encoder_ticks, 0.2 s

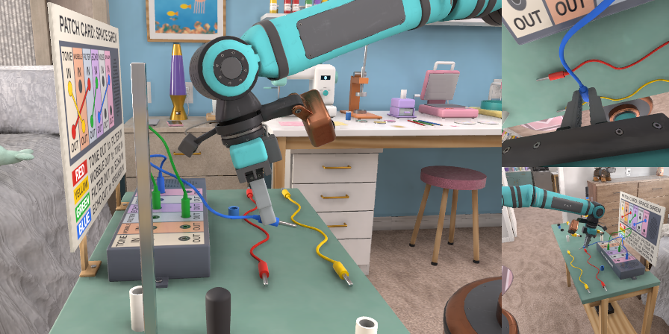R joints -23 23 87 5 87 -165, 738 306 74, -29 -4 -96, 13 -99 0, 13. Camera 725 934 300, 6 -97 -24, -100 -6 1
1787,2305,3036,2100,3037,167,13

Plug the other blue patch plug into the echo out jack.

1796,2226,3062,2044,2883,176,0
